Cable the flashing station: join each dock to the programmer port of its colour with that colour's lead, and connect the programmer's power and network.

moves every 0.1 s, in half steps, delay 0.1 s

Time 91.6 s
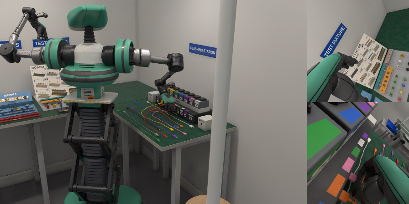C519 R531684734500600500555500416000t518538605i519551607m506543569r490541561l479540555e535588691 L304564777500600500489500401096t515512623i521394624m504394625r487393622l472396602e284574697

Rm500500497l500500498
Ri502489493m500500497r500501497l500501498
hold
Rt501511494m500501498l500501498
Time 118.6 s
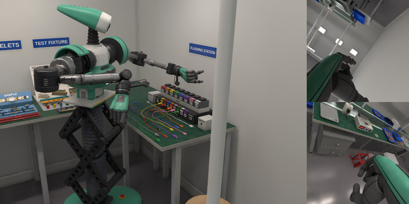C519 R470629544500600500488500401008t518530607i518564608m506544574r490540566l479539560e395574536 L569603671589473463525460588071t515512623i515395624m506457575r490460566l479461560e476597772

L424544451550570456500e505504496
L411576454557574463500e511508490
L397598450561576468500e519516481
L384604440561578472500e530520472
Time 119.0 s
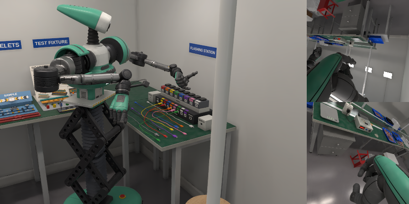C519 R470629544500600500488500401008t518530607i518564608m506544574r490540566l479539560e395574536 L550616659549477416545424547071t515512623i515395624m506457575r490460566l479461560e478599770

L381592433552574474500e541518462
L387572432544568476500e549514458
L395556437538562477500e551508454
L404550450538560474500e552500453
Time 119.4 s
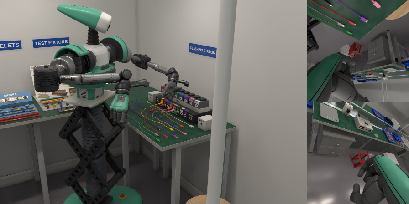C519 R470629544500600500488500401008t518530607i518564608m506544574r490540566l479539560e395574536 L525634645501503400540408498071t515512623i515395624m506457575r490460566l479461560e486602762

L416548465537558472500e550492452
L426548481538554470500e549484453
L439546494539552468500e548480452
L455544507541548467500e545472455
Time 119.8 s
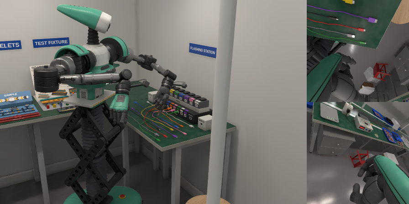C519 R470629544500600500488500401008t518530607i518564608m506544574r490540566l479539560e395574536 L509644640471528408516407466071t515512623i515395624m506457575r490460566l479461560e496599753

L470540517539546466500e542468453
L487538525540542464500e539464458
L498530532540538464500e533462460
L509524537540534464500e531458463
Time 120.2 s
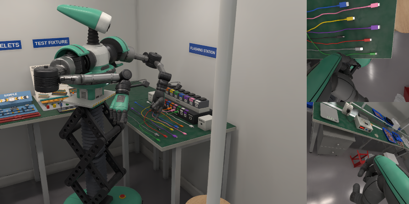C519 R470629544500600500488500401008t518530607i518564608m506544574r490540566l479539560e395574536 L504653645457560432479421443071t515512623i515395624m506457575r490460566l479461560e504592745

L521516542538530463500e526454467
L530512543537526464500e523458467
L535502542534524465500e518458471
L538498541533522467500e516460472
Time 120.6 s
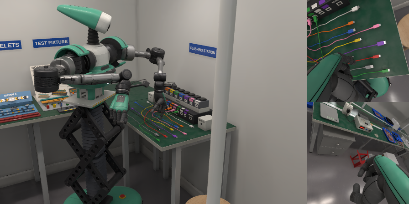C519 R470629544500600500488500401008t518530607i518564608m506544574r490540566l479539560e395574536 L509657654465585460449447432071t515512623i515395624m506457575r490460566l479461560e508584739

L539492539531518467500e512458477
L540488538528514471500e510462478
L537486536525512473500e507462481
L534484532522512476500e505468484
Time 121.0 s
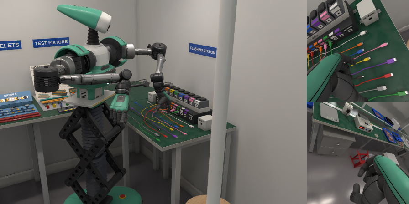C519 R470629544500600500488500401008t518530607i518564608m506544574r490540566l479539560e395574536 L519656664483597484431477432071t515512623i515395624m506457575r490460566l479461560e510575734

L530484527520510480500e504474486
L528482523516506482500e503478485
L523486520513504484500e502478489
L517488514510504488500
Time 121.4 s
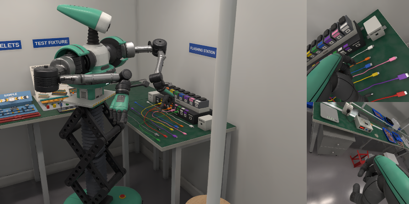C519 R470629544500600500488500401008t518530607i518564608m506544574r490540566l479539560e395574536 L524653669495600495426493433071t515512623i515395624m506457575r490460566l479461560e511570732

L511490509508504491500
L507494504
hold
hold
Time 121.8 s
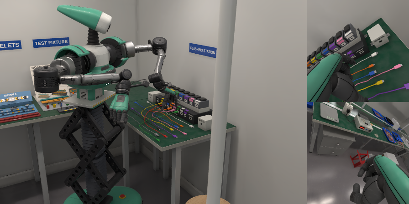C519 R470629544500600500488500401008t518530607i518564608m506544574r490540566l479539560e395574536 L527651671500600500424500435071t515512623i515395624m506457575r490460566l479461560e511569732

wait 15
L501500503i500502501
L503508509t500494502i500512502
L505520518500502500500t500489501i500517499
L510540533500506500500t500489501i500514497
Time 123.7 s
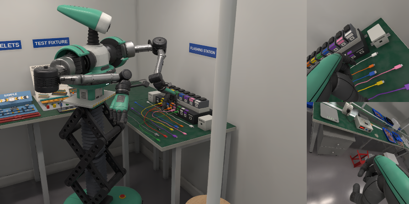C519 R470629544500600500488500401008t518530607i518564608m506544574r490540566l479539560e395574536 L527653672500600500424500435060t515507625i515407625m506457575r490460566l479461560e511570733

L516556546500508500500t500490499i500510489
L523570557500510500500t500491495i501511484
L525574561499512497500t500489489i501510487
L521568556499510497500t500488483i501510493e480538542
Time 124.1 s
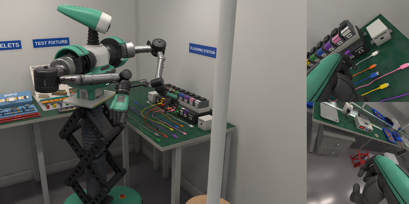C519 R470629544500600500488500401008t518530607i518564608m506544574r490540566l479539560e395574536 L531665681500600500420500440040t516494622i516421611m506457575r490460566l479461560e508575740

L516554546498508499500t500490487i501510499e481532537
L511536531500506500500t501489493i501511500
L505520518t501490498i500505500
L503506507t502489499i501504500
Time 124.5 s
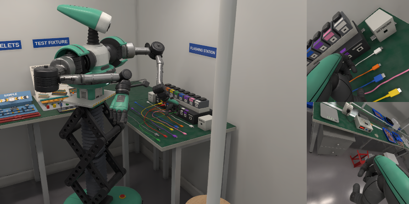C519 R470629544500600500488500401008t518530607i518564608m506544574r490540566l479539560e395574536 L534675690500600500417500444018t516478607i517434608m506457575r490460566l479461560e505579746

Lt501493500i500501500
L500500500t500500498i501508497m500500499r500500499l500500499
Lt500504500i500501500m500499500r499500500
Lt500499500
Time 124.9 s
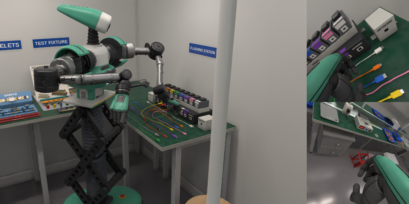C519 R470629544500600500488500401008t518530607i518564608m506544574r490540566l479539560e395574536 L534675690500600500417500444010t517473606i518438607m506457574r490460566l478461560e505579746

hold
hold
Lt500498500r501500500l501500500
L500500500m500501500
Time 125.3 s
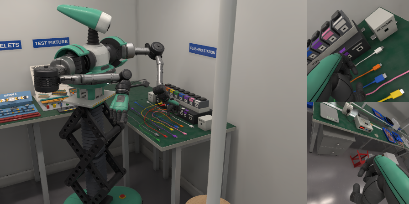C519 R470629544500600500488500401008t518530607i518564608m506544574r490540566l479539560e395574536 L534675690500600500417500444009t517471607i518436608m506456575r490460566l479461559e505579746

L500504500
L500512500500502500500
L500522500500504500500
L500532500500506500500
L500536500498506499500
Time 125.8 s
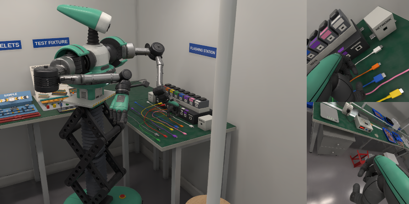C519 R470629544500600500488500401008t518530607i518564608m506544574r490540566l479539560e395574536 L534678690500600500416500446008t517470607i518436608m506457575r491460566l479461559e506581744

L497532501498506499500
L499524502501504498500
L500512500
hold
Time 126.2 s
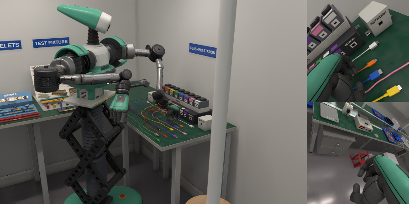C519 R470629544500600500488500401008t518530607i518564608m506544574r490540566l479539560e395574536 L534685690501600500414501449008t517470607i518436608m506457575r491460566l479461559e506583743

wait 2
L500500500
hold
L506508499
L512516496
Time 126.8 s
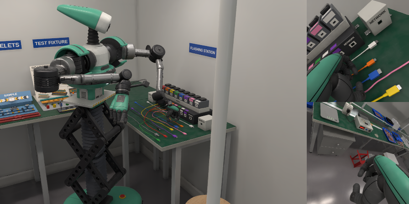C519 R470629544500600500488500401008t518530607i518564608m506544574r490540566l479539560e395574536 L535685690501600500414501449008t517470607i518436608m506457575r491460566l479461559e506584742

L516526494
L516532494
L510528495
L504520498
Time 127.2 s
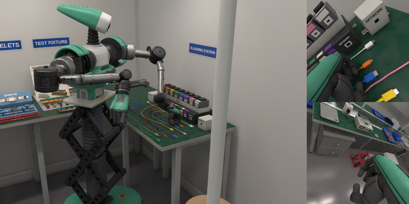C519 R470629544500600500488500401008t518530607i518564608m506544574r490540566l479539560e395574536 L538690689501600500414501449008t517470607i518436608m506457575r491460566l479461559e508587739

L495510497
L492504495
L485504490499500502500
L480504490i500501500
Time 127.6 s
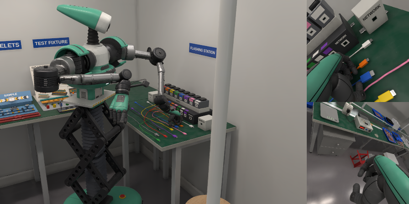C519 R470629544500600500488500401008t518530607i518564608m506544574r490540566l479539560e395574536 L537692688502600500414502449009t517470606i518435608m506457575r491460566l479461559e508588738

L480504490
Li500502500
L496502500
L504504505
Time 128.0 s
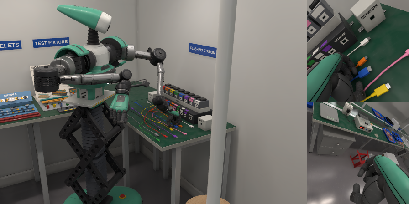C519 R470629544500600500488500401008t518530607i518564608m506544574r490540566l479539560e395574536 L535692686501600500414501449009t517470606i518435608m506457574r491460566l479461559e508588737

L506504506
L506506506
Lt501500500
hold
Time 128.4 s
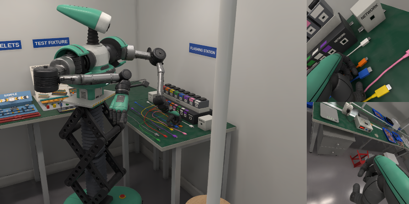C519 R469629544500600500488500401008t518530607i518564608m506544574r490540566l479539560e395574536 L536692687501600499414501449008t517471606i518438607m506457574r491460566l479461559e508588738

Li500499501
Li500498501
L502504504500500500500t500497500i500501501
Lt500495500i500504501
hold
Lt500496500i500504501
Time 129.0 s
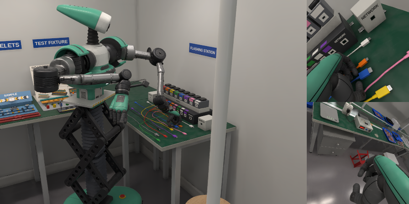C519 R470629544500600500488500401008t518530607i518564608m506544574r490540566l479539560e395574536 L536692687502600499414501449003t518467606i518441607m506457574r491460566l479461559e508588738

L497506501i501504500
Lt500498500i501504500
Lt500498500i501505500
Lt500497500
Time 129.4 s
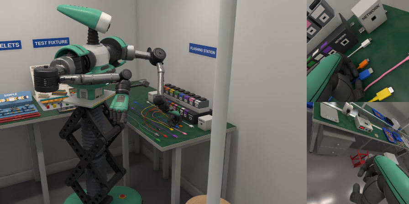C519 R470629544500600500488500401008t518530607i518564608m506544574r490540566l479539560e395574536 L537692688502600500414501448000t518464606i519443608m506457574r491460566l479461559e508588738

Lt500497500
Lt500497500i500505500
Lt500497500
Lt500496500
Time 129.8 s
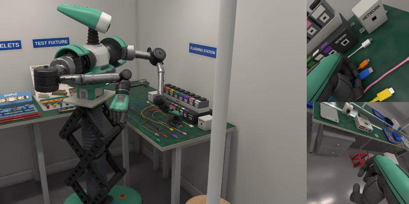C519 R470629544500600500488500401008t518530607i518564608m506544574r490540566l479539560e395574536 L537692688502600500414502448000t517461607i519444608m506457574r491460566l479461559e508588738

Lt501497498i501504498
Lt501497497i501505497m500499498r500500499l500500499
Lr500500498
Lm500500498l500500498
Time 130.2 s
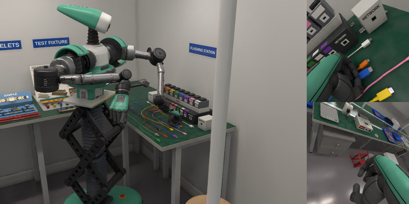C519 R470629544500600500488500401008t518530607i518564608m506544574r490540566l479539560e395574536 L537692688502600500414501448000t518460605i519444607m506456573r491460565l479461559e508588738

Lt500497499i501505499
Lm500500499r499500499
hold
Lm500500499
